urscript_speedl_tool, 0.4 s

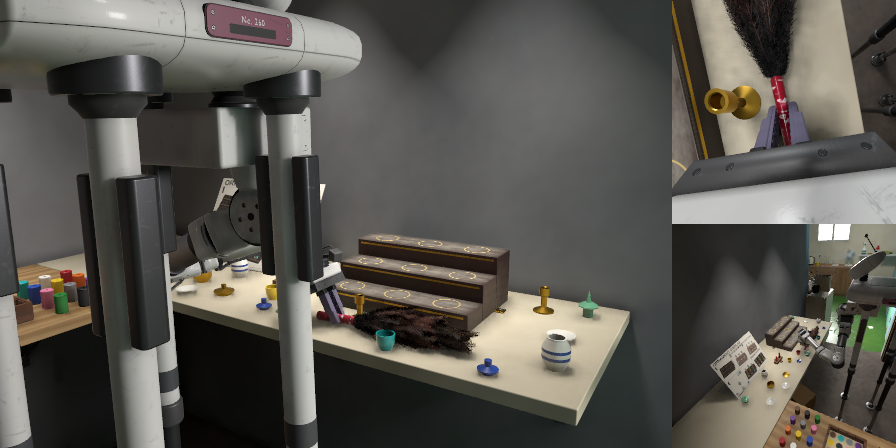R -4 468 1236, 38 89 -27, -57 0 -82, 14. Base. Camera 485, 0 20 98, 100 2 0

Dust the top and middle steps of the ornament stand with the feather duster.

speedl(in_tool([0.072, -0.025, -0.139, 0.02, -0.12, -0.09]), a=5)
rq_move(255)
set_base([0.000, 0.000, 0.000])
